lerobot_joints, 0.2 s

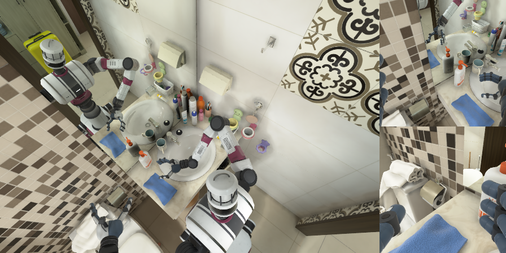R joints 110 32 42 124 -37 46 45, 540 6 996, 64 74 -22, 75 -66 -1, 88, tips 0 -54 145, 23 52 147, 0 52 147, -23 52 147. L joints 140 81 105 117 -70 -73 101, 435 303 1412, 78 -48 -40, -56 -82 -12, 126, tips 0 76 145, 23 -74 147, 0 -74 147, -23 -74 147. Torso joints 217. Camera 71 167 2275, 36 -37 -86, -76 -65 -4
{"right_j1.pos": 109.9, "right_j2.pos": 31.5, "right_j3.pos": 41.6, "right_j4.pos": 124.3, "right_j5.pos": -36.6, "right_j6.pos": 46.2, "right_j7.pos": 45.0, "right_grip.pos": 70, "right_thumb_x.pos": 0.0, "right_thumb_y.pos": -53.6, "right_thumb_z.pos": 145.3, "right_index_x.pos": 23.0, "right_index_y.pos": 51.9, "right_index_z.pos": 146.9, "right_middle_x.pos": 0.0, "right_middle_y.pos": 51.8, "right_middle_z.pos": 146.9, "right_ring_x.pos": -23.0, "right_ring_y.pos": 51.8, "right_ring_z.pos": 146.9, "left_j1.pos": 140.0, "left_j2.pos": 81.2, "left_j3.pos": 104.9, "left_j4.pos": 117.4, "left_j5.pos": -69.6, "left_j6.pos": -72.8, "left_j7.pos": 100.7, "left_grip.pos": 100, "left_thumb_x.pos": 0.0, "left_thumb_y.pos": 75.8, "left_thumb_z.pos": 144.9, "left_index_x.pos": 23.0, "left_index_y.pos": -74.1, "left_index_z.pos": 146.5, "left_middle_x.pos": 0.0, "left_middle_y.pos": -74.1, "left_middle_z.pos": 146.5, "left_ring_x.pos": -23.0, "left_ring_y.pos": -74.1, "left_ring_z.pos": 146.5, "t1.pos": 217.1}

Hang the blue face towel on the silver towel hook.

{"right_j1.pos": 104.8, "right_j2.pos": 24.5, "right_j3.pos": 42.1, "right_j4.pos": 124.2, "right_j5.pos": -24.7, "right_j6.pos": 59.4, "right_j7.pos": 40.4, "right_grip.pos": 70, "right_thumb_x.pos": 0.0, "right_thumb_y.pos": -53.7, "right_thumb_z.pos": 145.2, "right_index_x.pos": 23.0, "right_index_y.pos": 52.1, "right_index_z.pos": 146.9, "right_middle_x.pos": 0.0, "right_middle_y.pos": 52.1, "right_middle_z.pos": 146.9, "right_ring_x.pos": -23.0, "right_ring_y.pos": 52.1, "right_ring_z.pos": 146.9, "left_j1.pos": 140.0, "left_j2.pos": 81.3, "left_j3.pos": 104.9, "left_j4.pos": 117.5, "left_j5.pos": -69.6, "left_j6.pos": -72.7, "left_j7.pos": 100.7, "left_grip.pos": 100, "left_thumb_x.pos": 0.0, "left_thumb_y.pos": 75.8, "left_thumb_z.pos": 144.9, "left_index_x.pos": 23.0, "left_index_y.pos": -74.1, "left_index_z.pos": 146.5, "left_middle_x.pos": 0.0, "left_middle_y.pos": -74.1, "left_middle_z.pos": 146.5, "left_ring_x.pos": -23.0, "left_ring_y.pos": -74.1, "left_ring_z.pos": 146.5, "t1.pos": 217.3}
